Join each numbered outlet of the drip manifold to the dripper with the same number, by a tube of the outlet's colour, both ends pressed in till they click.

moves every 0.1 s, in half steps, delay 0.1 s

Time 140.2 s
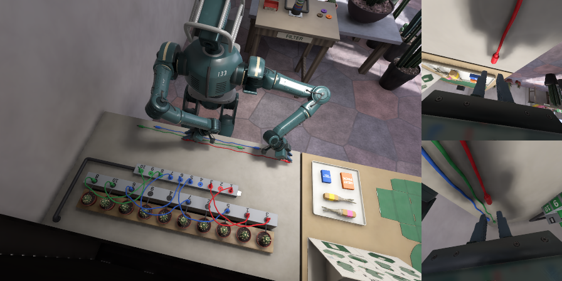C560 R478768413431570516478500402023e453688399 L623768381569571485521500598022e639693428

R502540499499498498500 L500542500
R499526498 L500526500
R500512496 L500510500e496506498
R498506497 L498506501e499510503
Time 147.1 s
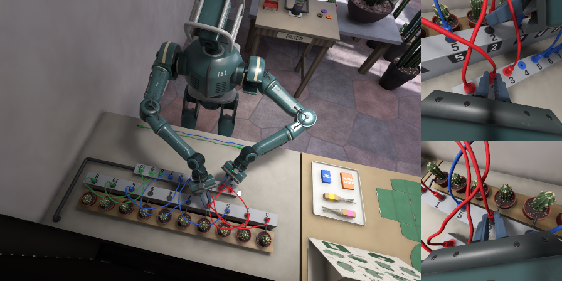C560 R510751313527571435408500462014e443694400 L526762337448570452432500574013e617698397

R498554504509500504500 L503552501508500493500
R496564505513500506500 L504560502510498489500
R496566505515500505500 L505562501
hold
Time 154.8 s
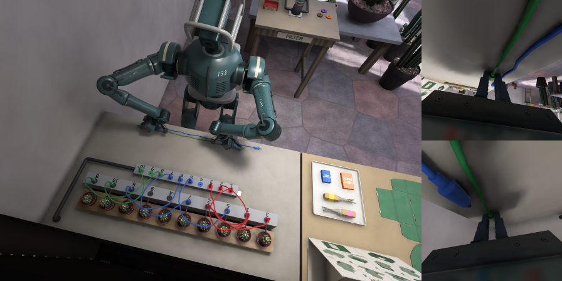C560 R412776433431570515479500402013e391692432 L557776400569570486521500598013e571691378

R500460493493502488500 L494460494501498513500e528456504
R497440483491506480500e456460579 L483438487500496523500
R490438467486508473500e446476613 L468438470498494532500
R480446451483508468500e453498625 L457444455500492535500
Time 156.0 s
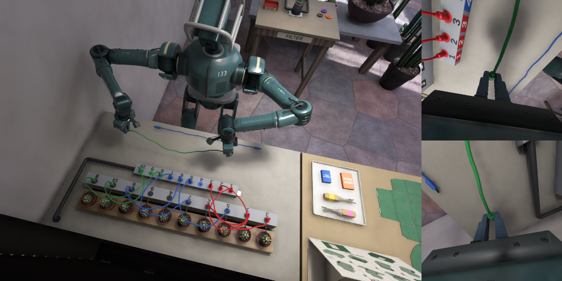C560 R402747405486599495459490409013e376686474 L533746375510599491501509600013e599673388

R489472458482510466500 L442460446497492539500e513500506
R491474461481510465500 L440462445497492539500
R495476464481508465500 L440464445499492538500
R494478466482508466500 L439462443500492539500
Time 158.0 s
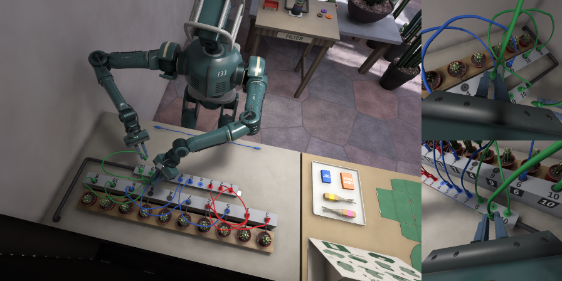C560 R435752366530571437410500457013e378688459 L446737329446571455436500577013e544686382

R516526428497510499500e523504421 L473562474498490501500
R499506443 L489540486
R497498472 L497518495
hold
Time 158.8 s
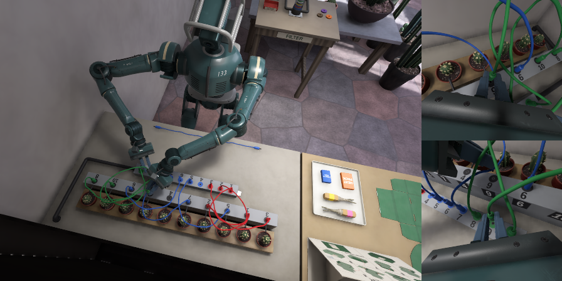C560 R437756355527571435408500461013e382688448 L442747325448570452433500574013e537693384

hold
hold
hold
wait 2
R501506506 L499504505
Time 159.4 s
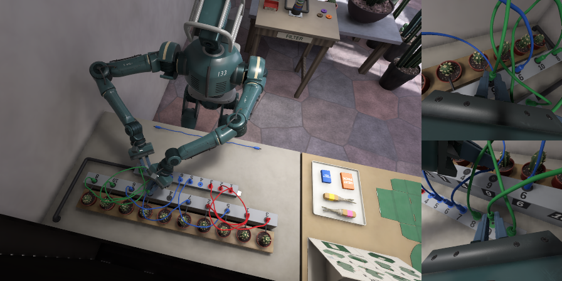C560 R437756355527571435408500461013e382688448 L442747325448570452433500574013e537693384

R504514511 L499510510
R503518510502500499500 L498514508
R502518503 L499518503
R500520500 L500520500
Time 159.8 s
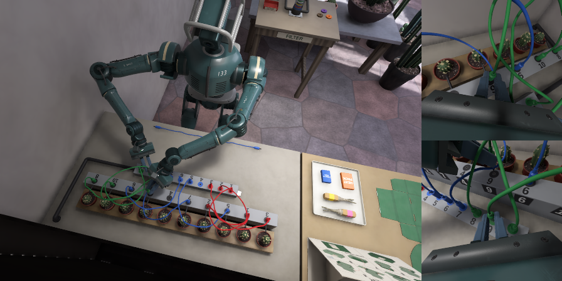C560 R438758357528571435408500461013e382689448 L442749326448570452433500574013e537693384

R500520500 L500522500
R500528500501500502500 L501532502
R500538500504500502500 L501542502502498496500
R498550504509502504500 L504558502508498493500
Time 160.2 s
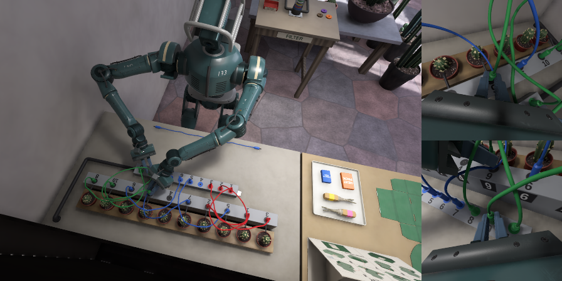C560 R438763357527571435408500461013e382692447 L442753326447569451432501574013e536697385

R498560504514502504500e511508475 L505568504510500489500
R496560505 L505570504
L505560504510500489500
hold
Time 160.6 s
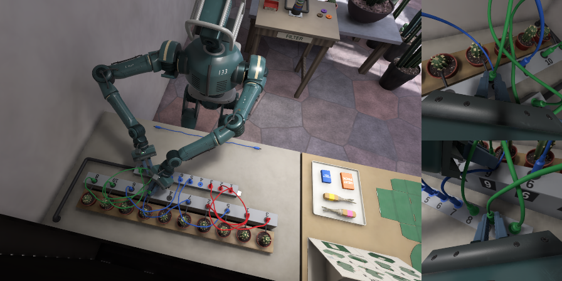C560 R438764356526571435408499462013e383692445 L442755327447569451433501574013e535698385

hold
hold
R497560506516500504500
R495568508518500503500
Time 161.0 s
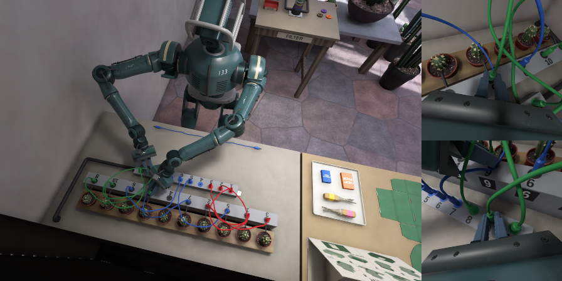C560 R438765356526571435408499461013e383693445 L442755327447569451433501574013e535698385

R495568508518500503500
hold
hold
R496544505512502500500 L504538502508500493500
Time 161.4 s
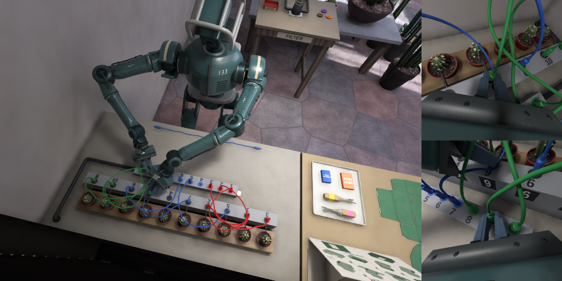C560 R438765356526571435408499461013e383693445 L442755327447569451433501574013e535699385

R498522504506500499500 L501518502505500497500
R499510503503500498500 L500508500503500498500
R498500501502502499500 L502498499502498499500
R500498500
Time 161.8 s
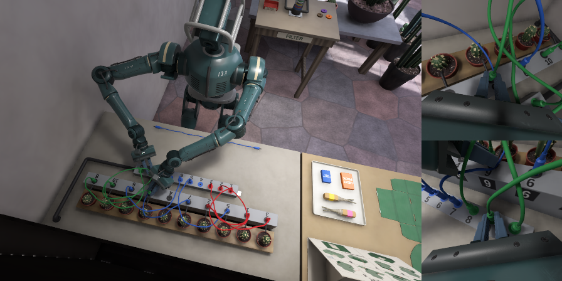C560 R438765356528571435408500461013e382693447 L442755327447569451433501574013e537697384

L502496499
R498498501500500500500
L500496500500500500500
hold
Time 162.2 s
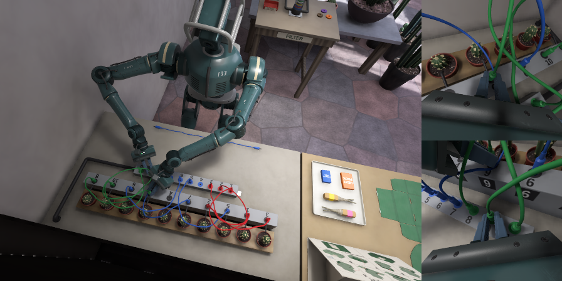C560 R438765356528571435408501461013e382693447 L442755327448570451432500574013e536697384

hold
L500498500
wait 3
R499498503500500500510 L500498500500500500510
R499498503500500500509 L500498500500500500509
hold
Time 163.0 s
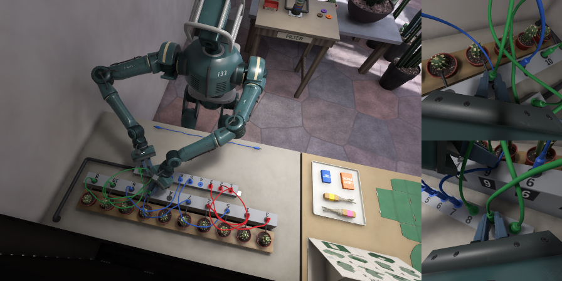C560 R438765356528571435408501462017e382693447 L441754326447570451432500574018e536697384

R500502500 L499506503
R500500500 L501504502
R496488509501500502500 L510488508
R493472523 L522466517
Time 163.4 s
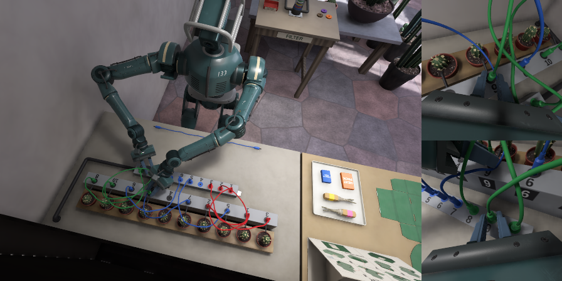C560 R438764357528571435408501461022e382692448 L442754327448570452432500574022e537696384

R493462535505496509500 L536446525502504492500
R497464541514490515500 L548434530505510481500
R500468544519486521500 L560430534507514473500
R501472546520486523500 L569434538507516468500
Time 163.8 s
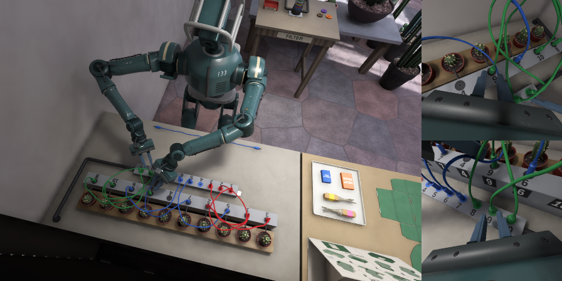C560 R436756364524577441410496457022e380686453 L450742332452575455436505577022e548684381

R502472547521486524500e503464501 L582448544508516467500
R502472547521486524500 L592468550510516466500
R504472546521484524500 L600488550510516466500
R502478547521484524500 L603500553508516467500
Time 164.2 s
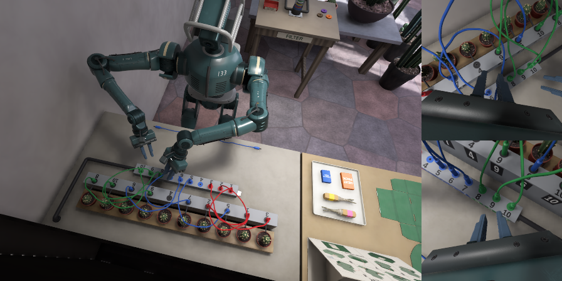C560 R436750374515588455417487446022e381680453 L468732342467587465447514584022e560673380

R500484547521486524500 L604508554508514467500
R501490548521486524500 L604512554510514466500
R501498548521486524500 L603516553510516466500e547476509
R502506550521486524500e517478474 L602522551509516464500
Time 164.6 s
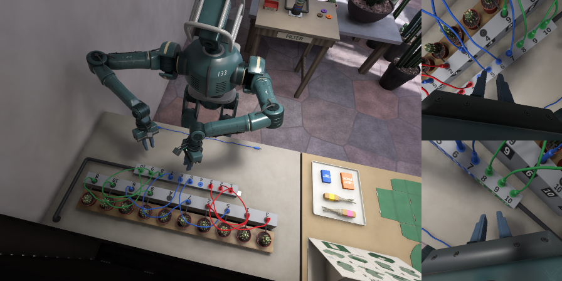C560 R436747383504595469425482436022e382676452 L487733352482594472458519589022e570669381

R502514550521486524500e518476471 L602526551507514465500
R502518550521486524500 L602530551508514467500
R500522551521486524500 L601534549510514466500
R500522551521484524500 L601538549510514466500
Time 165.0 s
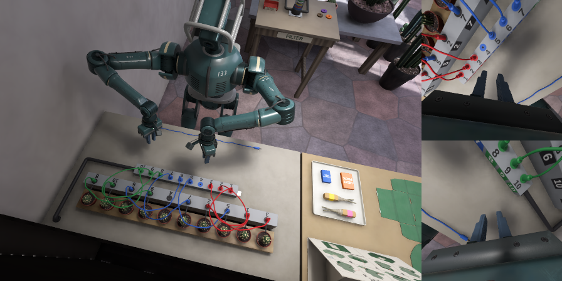C560 R437749394489598483436480426022e385672446 L509738364503598478473522594022e580666384

R500522551521484524500 L600540548508514467500
R501522553521486524500e519514458 L598538549508516467500
R501522553521486524500 L597536547508514467500
R500520551521486524500 L597536547508514467500
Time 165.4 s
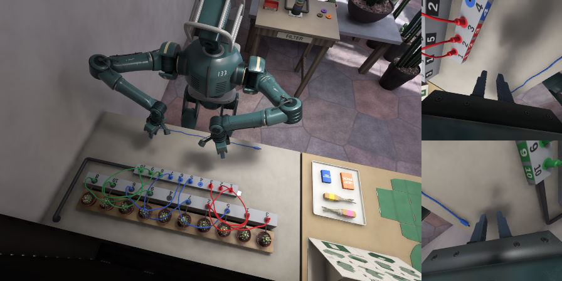C560 R436754406472596496449481416022e390672438 L530746374524596483489520597022e587666385

R500518551521486524500 L597536547509514469500e520504507
R502520550521486524500 L597534547509514469500
R499520549521486524500 L596532548507514468500
R501518548521486524500 L596534548507514468500
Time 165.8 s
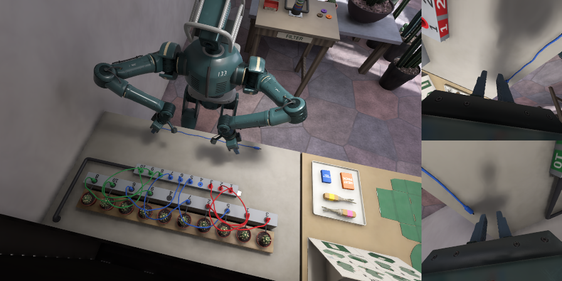C560 R436758417454589506462487409022e397674428 L551753385544589486504514599022e592668387

R502518550520486526500 L595534546508514467500
R501518548520484526500 L595532543508514467500e523546496
R499514542518486522500 L583528539507512473500
R502510534515490517500 L567524535506510478500
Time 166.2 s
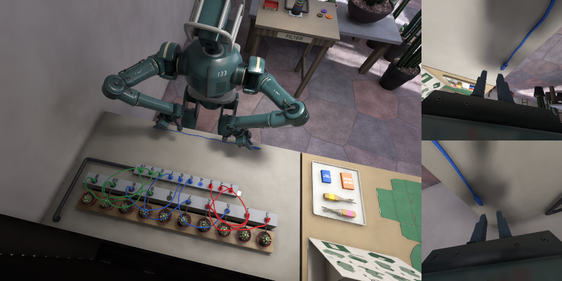C560 R436762428437577512474495403022e407679416 L571760395562577485517505598022e596674386

R501508521510496508500 L540512520504506486500
R500504507504498502500 L514504508
hold
R500500500500500500500
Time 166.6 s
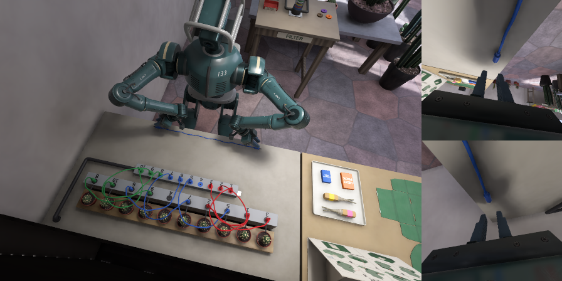C560 R436764432431571514480500402022e413683412 L581764400569571484522500597022e598678386

L499500498
hold
R502508499 L500508500
R501528502500502500500 L505528504500498500500
